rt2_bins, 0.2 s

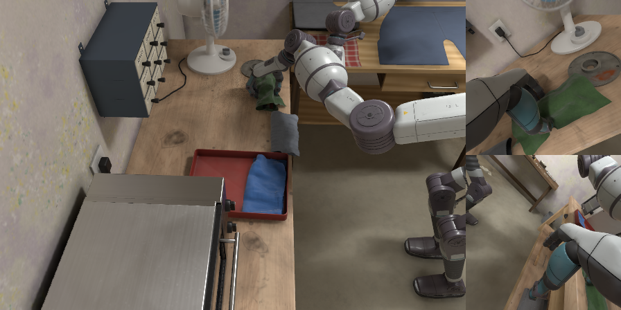R 579 -299 823, 20 0 -98, 0 100 0, 110, tips 21 -7 153, 30 123 155, 5 123 154. L 820 -253 840, 0 0 -100, -100 -2 0, 53, tips 22 -19 153, 30 -92 154, 5 -92 154. Base. Camera 791 1004 1855, 9 -67 -74, -100 -9 -4

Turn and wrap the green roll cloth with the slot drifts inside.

0 128 128 128 128 128 128 20 128 128 128 128 128 128 128 128 128 127 128 128 129 130 126 174 128 128 128 128 128 128 128 128 128 128 128 128
